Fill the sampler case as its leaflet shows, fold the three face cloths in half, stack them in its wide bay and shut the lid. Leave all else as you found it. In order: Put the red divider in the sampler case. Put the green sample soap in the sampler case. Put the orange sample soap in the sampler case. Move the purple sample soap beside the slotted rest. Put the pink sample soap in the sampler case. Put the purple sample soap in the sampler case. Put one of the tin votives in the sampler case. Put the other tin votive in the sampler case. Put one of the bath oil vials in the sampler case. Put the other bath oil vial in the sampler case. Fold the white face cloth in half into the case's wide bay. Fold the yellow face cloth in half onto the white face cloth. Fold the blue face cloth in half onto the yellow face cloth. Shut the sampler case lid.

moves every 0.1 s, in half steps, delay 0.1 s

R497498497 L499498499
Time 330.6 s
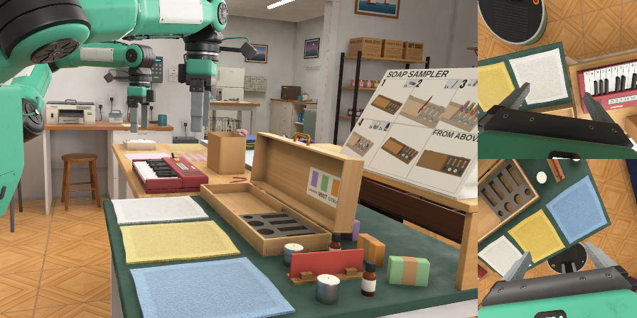C510 R481524459499600499497499400110e438482378 L424539571499600501503500600110e338484605

B502499505
L497498497 B507496517
B514493534
R501500499 B520490549
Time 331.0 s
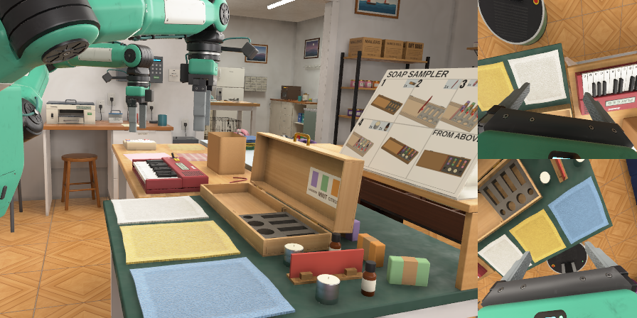C510 R483524465499600499502499400110e444482381 L421539573499600500498500600110e334484603

B525488560
B528486566
B529486568
B527487564
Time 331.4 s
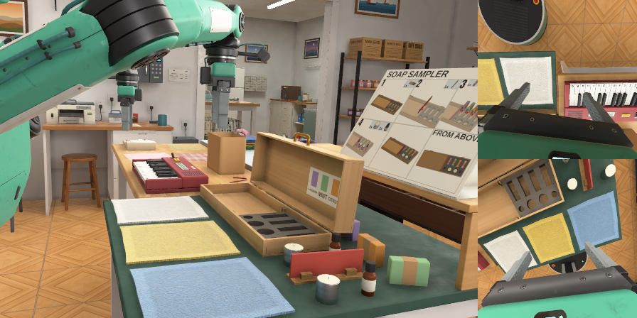C510 R491524487499600499521499402110e468482398 L409539582499600500479500598110e317484594

B523489555
B517491543
B511494528
hold
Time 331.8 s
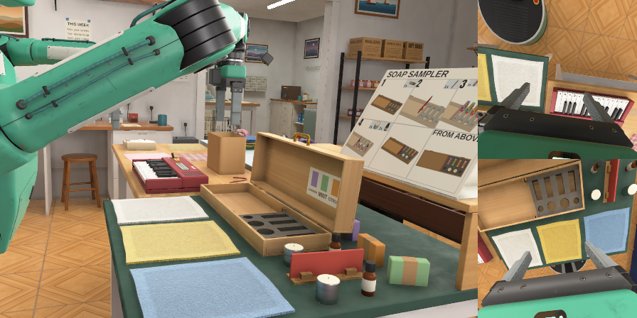C510 R493524504499600499534499406110e483482412 L400539586499600500466500594110e307484586

hold
hold
hold
hold
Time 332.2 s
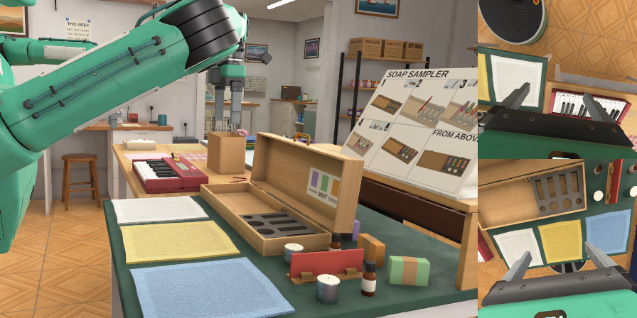C510 R493524504499600499534499406110e483482412 L399539586499600500466500594110e307484586

hold
hold
hold
R506504487501500499500
R517510475501500496500
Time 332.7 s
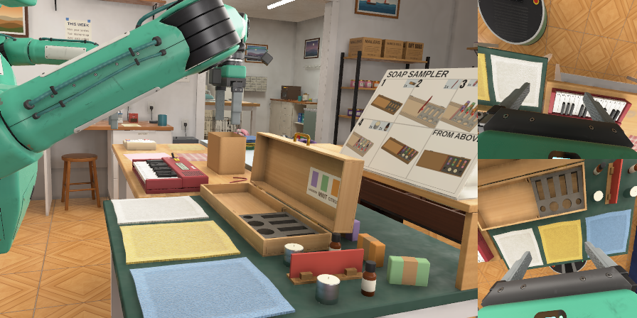C510 R493524503500600499534499406110e483482411 L399539586499600500466500594110e307484586

R534520455502500494500
R544528441504500493500
R551534430504500490500
R554536427504500490500e511518430
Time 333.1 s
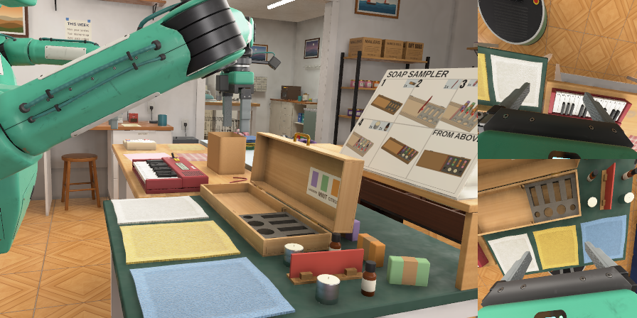C510 R502530492506600502534500406110e486486399 L400539586499600500466500594110e307484586

R555536429504498490500
R555534429504498490500
R554536427504500490500
R554536427504500490500
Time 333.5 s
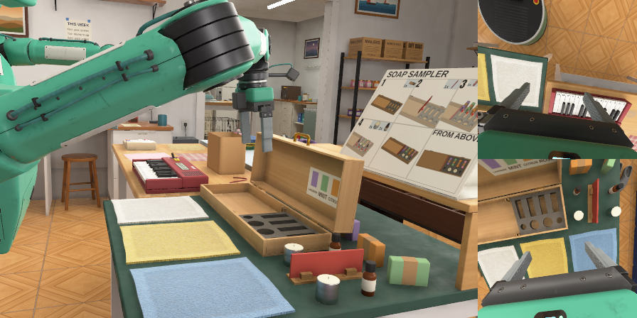C510 R515539477513599505535500406110e488491383 L399539586499600500466500594110e307484586

R555536426504500490500e499524435
R556536427504500490500
R555534429505500488500
R555536429503500487500
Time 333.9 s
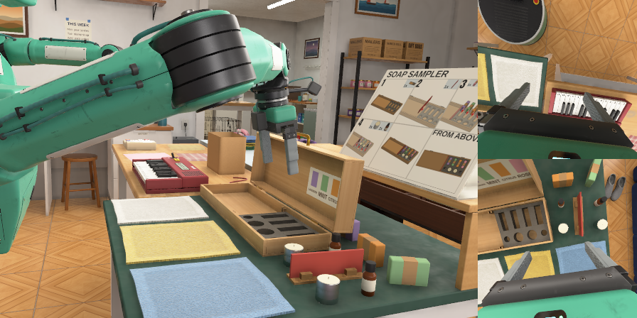C510 R525546464519598507535500406110e488497368 L399539586499600500466500594110e307484586

R554534430502500489500
R548530436502500491500
R537524450502500494500
R523514467502500494500
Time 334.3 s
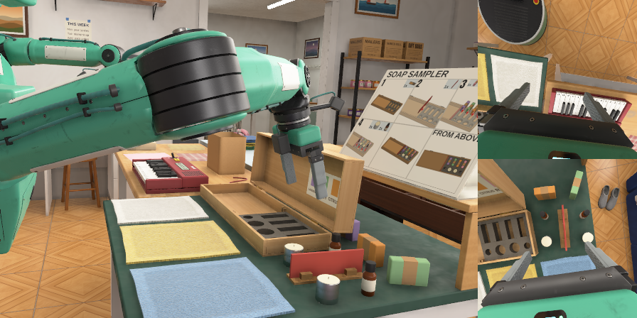C510 R537553450526596510535500406110e486503357 L399539586499600500466500594110e307484586

R509504484e495498490
Re497494497
hold
hold
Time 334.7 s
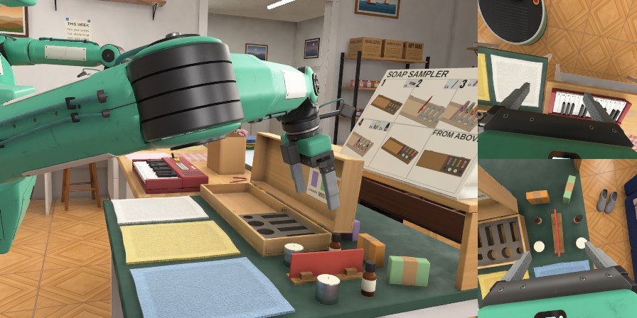C510 R539555447528595510535500406110e485503356 L399539586499600500466500594110e307484586

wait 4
R497498497
hold
hold
hold
R501506499500500500493
R504518501500502500472
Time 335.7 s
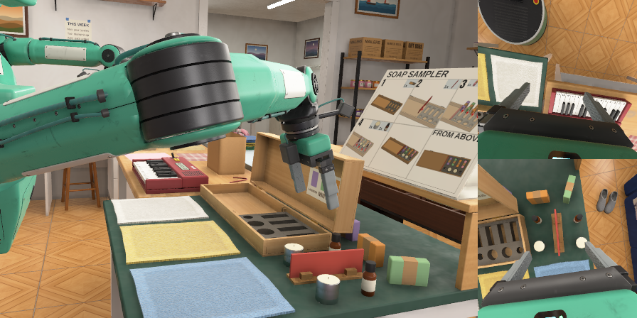C510 R539555447528595510535500406109e485503356 L399539586499600500466500594110e307484586

R510534504500504500500
R516548503500504500471
R519560503500506500500
R519562503500506500479
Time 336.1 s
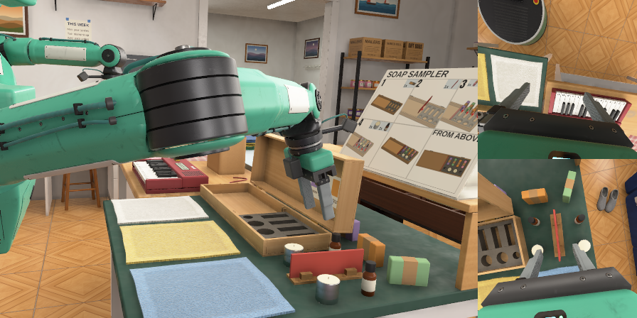C510 R542565448528596509532500405058e487507358 L399539586499600500466500594110e307484586

R516562506500506500500
R517560505501506499495
R516554503
R513548501e508516512
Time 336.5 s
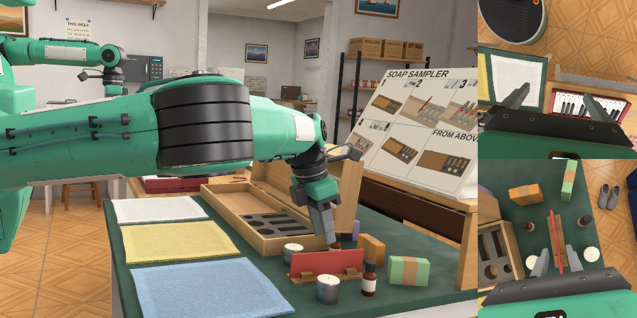C510 R546578449528595508528500404035e490513361 L399539586499600500466500594110e307484586

R510540501500500500500
R509532502
R506524502
R504514501
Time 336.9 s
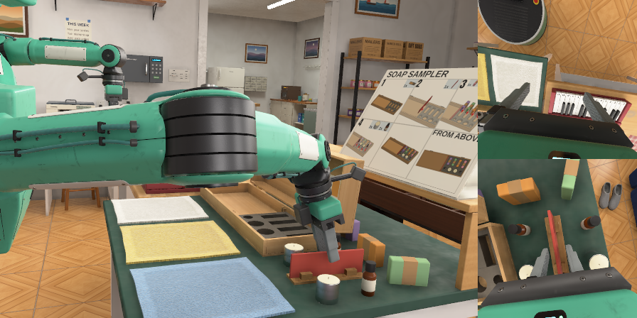C510 R548586450528596508528500404035e491516363 L399539586499600500466500594110e307484586

R501506499
hold
hold
hold
R499498501500500500492
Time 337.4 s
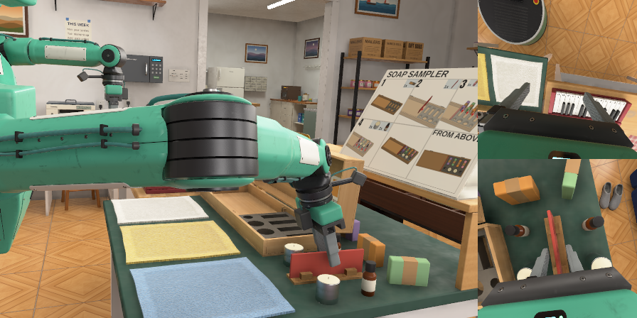C510 R548587450528596508528500404035e491516363 L399539586499600500466500594110e307484586

R497498503500498500500
R497498503500498500492
hold
R499498499500500500492
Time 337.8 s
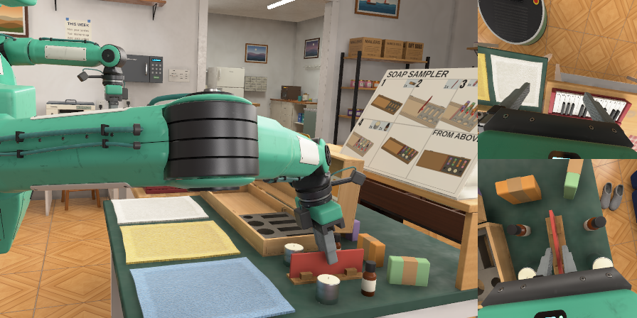C510 R548587451528596508529500404012e491516364 L399539586499600500466500594110e307484586

hold
R499498499500500500495
hold
R499498499500500500497
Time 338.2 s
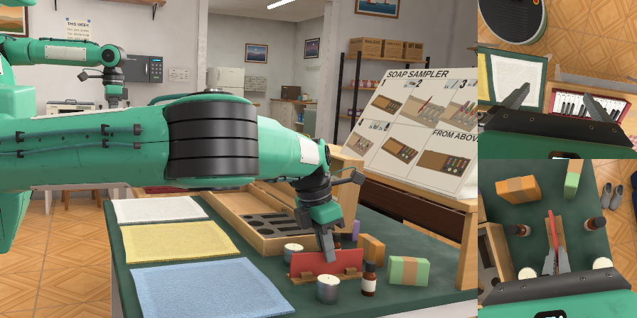C510 R548587451528596508529500404005e491516364 L399539586499600500466500594110e307484586

hold
hold
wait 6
R499494499
R499488499
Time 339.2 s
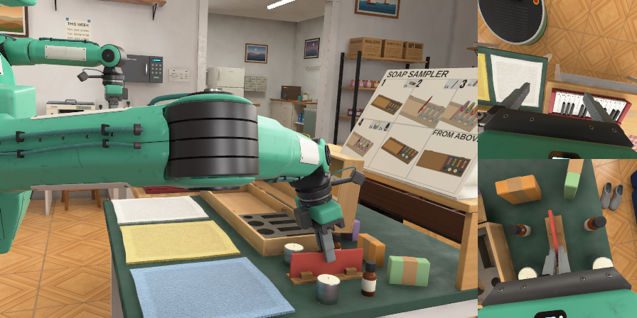C510 R548587451528596508529500404005e491516364 L399539586499600500466500594110e307484586

R499480499
R497472497
R497462497
R496456499
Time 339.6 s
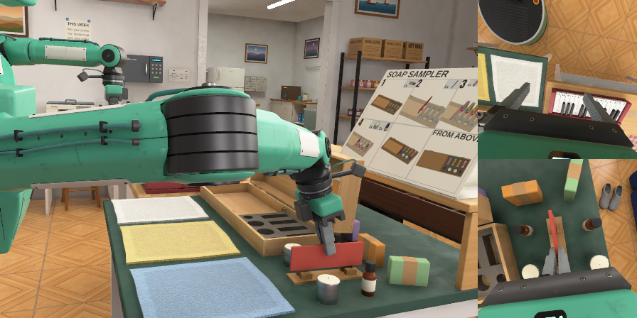C510 R548581451528596508529500404005e491514363 L399539586499600500466500594110e307484586

R496452502
R495452503
R496462502
R497476500
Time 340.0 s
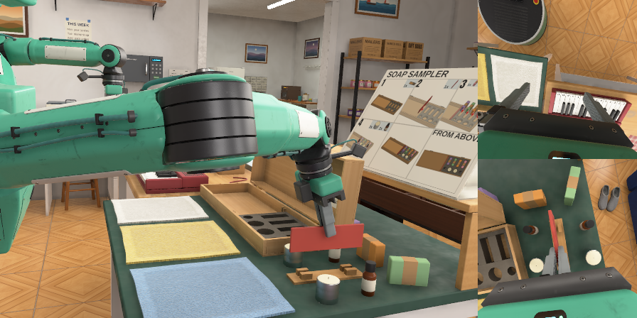C510 R547572451528596508529500404005e490510363 L399539586499600500466500594110e307484586

R499488499
hold
hold
hold
R494498510
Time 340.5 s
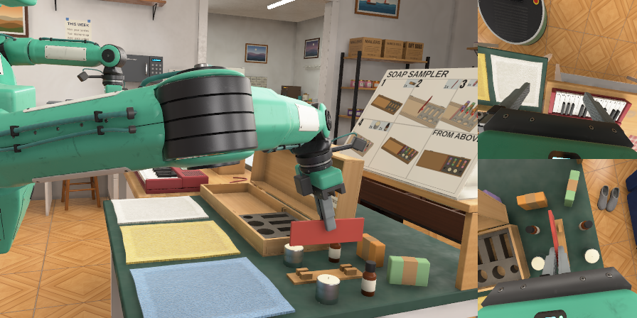C510 R547571451528596508529500404005e490510363 L399539586499600500466500594110e307484586

R487498526
R480498549
R474500565501498499500e513492552
R470500580e512488562
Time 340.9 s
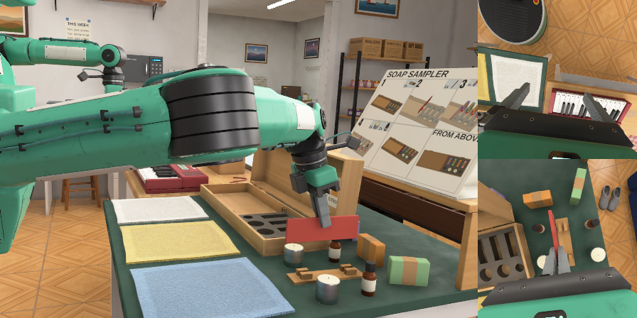C510 R544571459528596508529500404005e492509371 L399539586499600500466500594110e307484586

R468498584500498500500
R467496586500496500500
R467498586
R467498586
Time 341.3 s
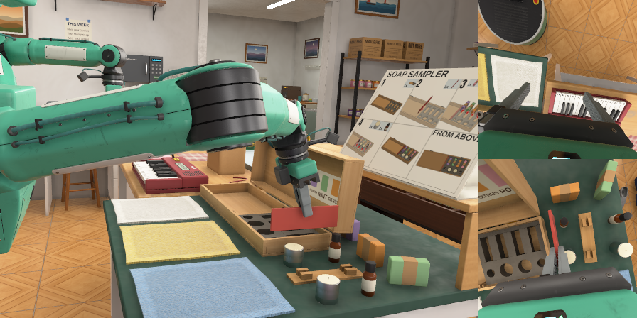C510 R537571477528596509532499405005e494507386 L399539586499600500466500594110e307484586

R466498584501498501500
R467498583
R468498584501496499500
R467498586e492496584
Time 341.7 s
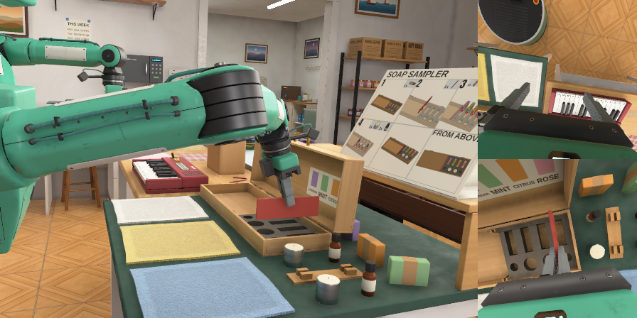C510 R530571496528596509533500405005e494508402 L399539586499600500466500594110e307484586

R467498586500498500500
R468498581500498500500
R470498580
R474502575
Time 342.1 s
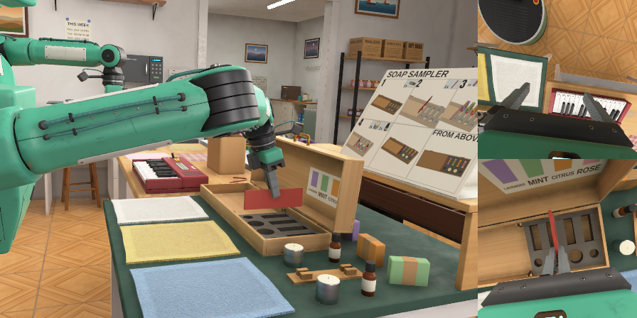C510 R523571515528596510534499406005e491508420 L399539586499600500466500594110e307484586

R476504570503498500500
R480508562
R484510555
R488514540
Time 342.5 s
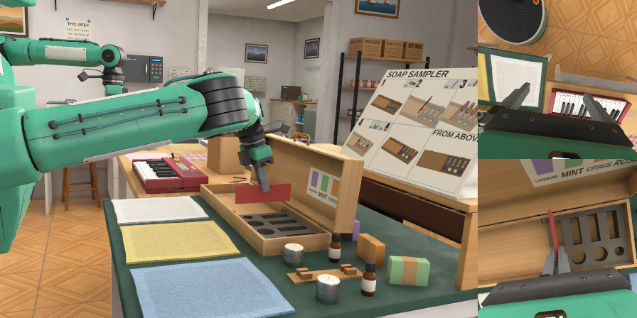C510 R519573530527596511535500406005e487511434 L399539586499600500466500594110e307484586

R490516526
R495514512
R499508501
R500504497
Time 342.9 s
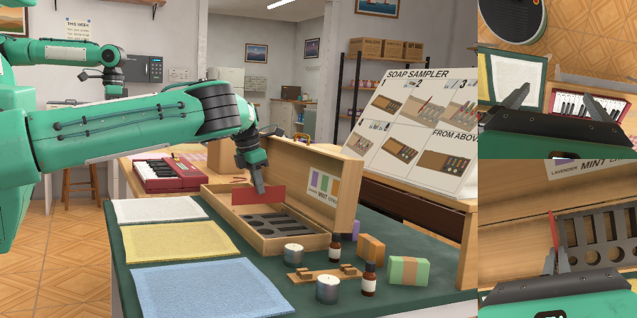C510 R517576535528595511535500406005e486513437 L399539586499600500466500594110e307484586

hold
hold
hold
R500500497
R500504497
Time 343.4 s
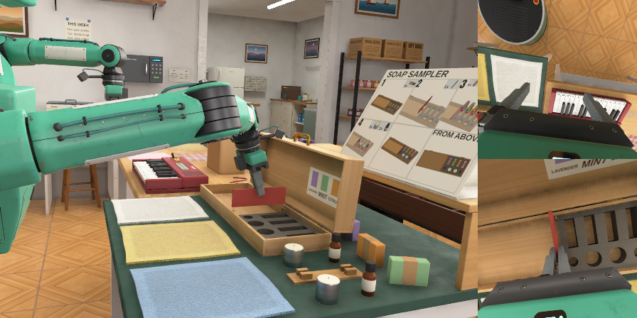C510 R517577535528595511535500406005e486513437 L399539586499600500466500594110e307484586

R501508499
R500512500
R499512499
R497512497
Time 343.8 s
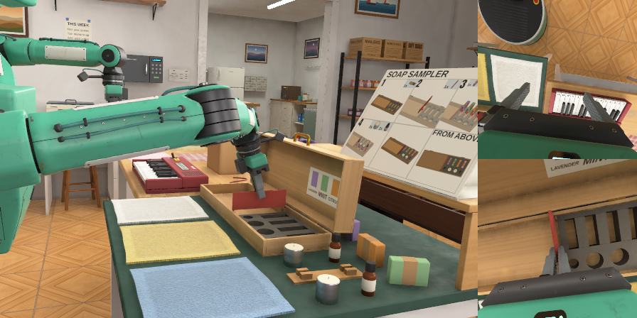C510 R517580535528596511535500406005e486515438 L399539586499600500466500594110e307484586

R500508497500500500500
R500504497
hold
hold
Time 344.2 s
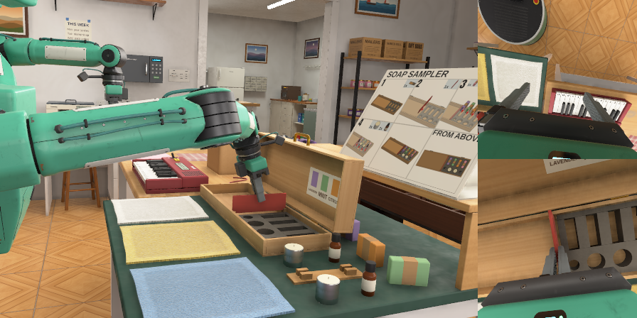C510 R517581535528596511535500406005e486516438 L399539586499600500466500594110e307484586

hold
R499502499
R499506499
R500512497
R500514497
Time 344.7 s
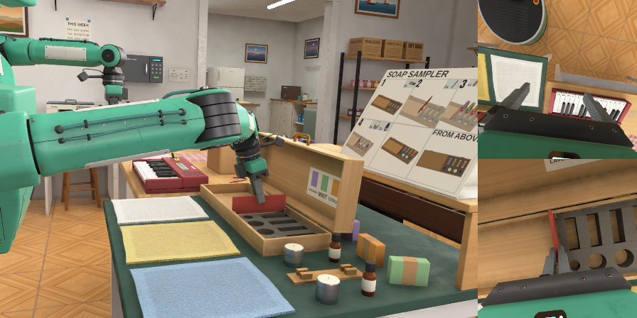C510 R518583535528596511535500406005e486516438 L399539586499600500466500594110e307484586

R498516496
R497516497
R499512499
R499508499
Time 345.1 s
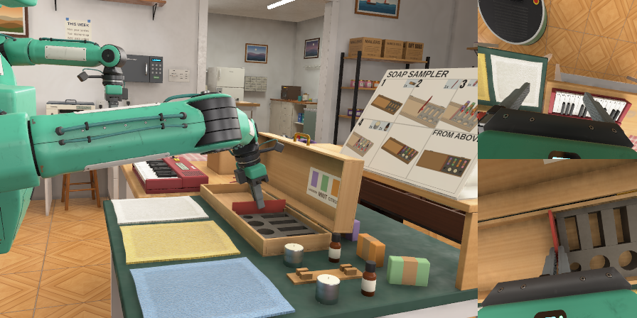C510 R517587535527596511535500406005e486518438 L399539586499600500466500594110e307484586

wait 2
R500500497
hold
R500500497500500500521
hold
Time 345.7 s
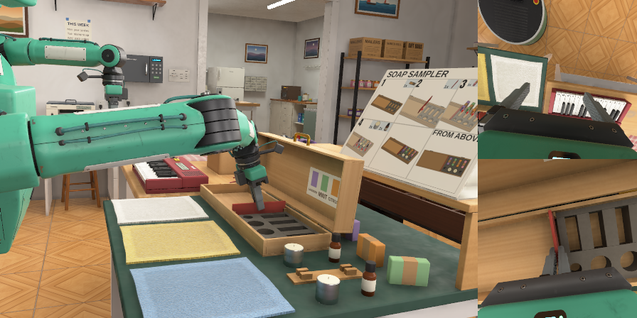C510 R517587535528596511535500406019e486519438 L399539586499600500466500594110e307484586

hold
hold
hold
hold
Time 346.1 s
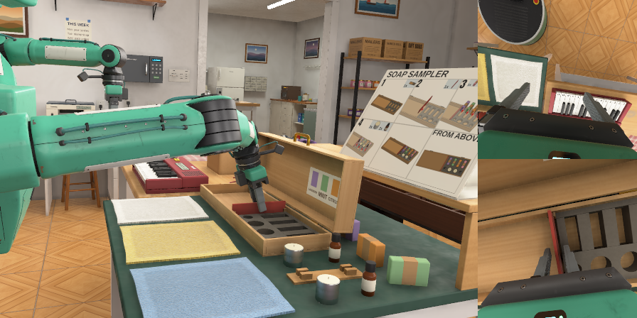C510 R518587535527596511535500406026e486519438 L399539586499600500466500594110e307484586

R497488497
R496476496
R494458495
R492444491500500500504
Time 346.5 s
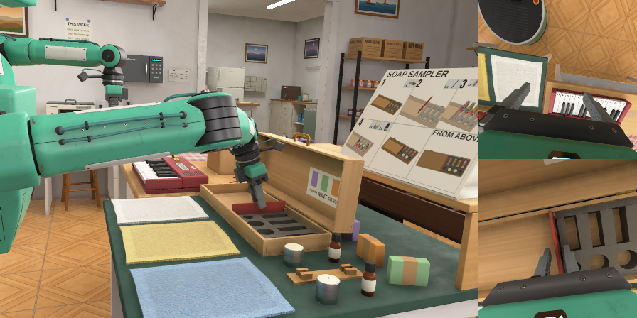C510 R517581535528596511535500406026e486516438 L399539586499600500466500594110e307484586

R496440478500502500500
R502444459500504500507
R510454437500504500500
R521462422500506500504
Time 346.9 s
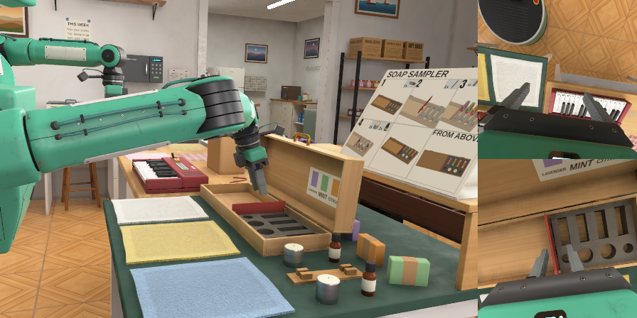C510 R518571527528595510533500406037e489509429 L399539586499600500466500594110e307484586

R529472413500508500500e517476430
R533482412500510500500
R538492411500510500500
R543496412500510500503
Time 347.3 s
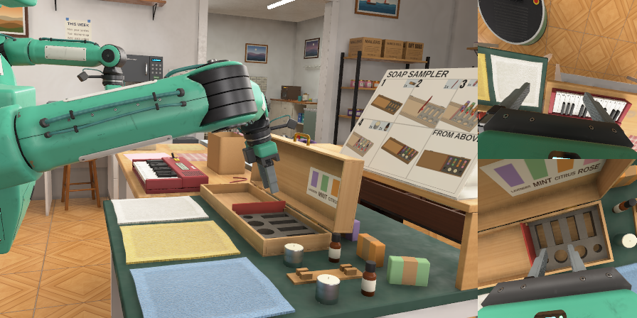C510 R526567507529595508526500403044e492505413 L399539586499600500466500594110e307484586

R546498412499512501500
R544500414499512501500
R543500412500510500500
R544500411500510500504
